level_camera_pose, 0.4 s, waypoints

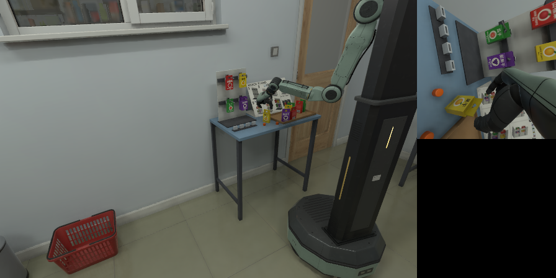R 410 494 1565, 38 82 42, -78 4 63, 44, tips 20 13 149, 20 100 150, 8 52 89, -14 48 80. Base. Camera 622, -3 43 90, 100 8 0
R603624641538582542422504563044t500500500i500500500m500500500r500500500 B500500500

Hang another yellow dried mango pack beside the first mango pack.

R603625641544579544429500571044
